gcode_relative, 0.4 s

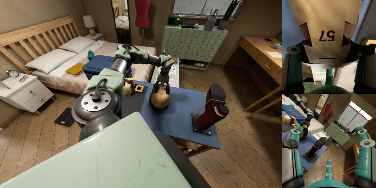R 462 -169 489, 43 90 -7, 90 -43 6, 142, tips 0 -82 147, 71 41 147, -71 41 147. L 508 450 118, 0 0 -100, -97 23 0, 66, tips 0 47 146, 39 -26 147, -26 -14 145. Base. Head 58 49. Camera 68 67 688, 35 56 -76, 85 -53 0

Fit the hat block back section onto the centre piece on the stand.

T1 G91 G1 X-0.3 Y-0.3 Z0.1
T2 G91 G1 X-0.1 Y0.1 Z-1.4 A0.0 B0.0 C0.0 S69.4
T2 M100 (thumb) 0.0 6.4 0.3
T2 M100 (index) 13.7 2.1 1.5
T2 M100 (middle) -20.9 -10.7 8.2
